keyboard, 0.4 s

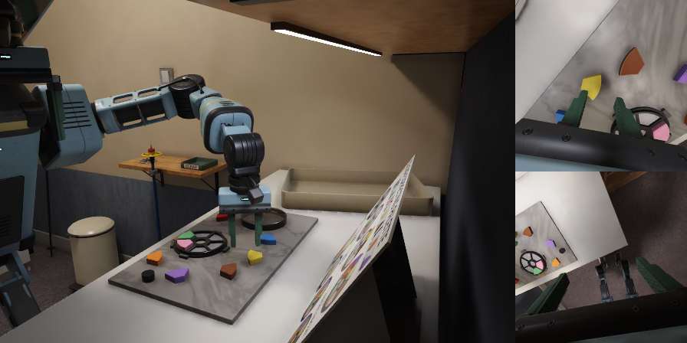R -342 81 493, 0 100 0, -63 0 -77, 110. L -32 362 738, 0 100 -1, -100 0 -8, 44. Base. Camera 1200, 0 26 96, 100 1 0

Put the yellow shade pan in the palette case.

L> d17 f5 s6 e3
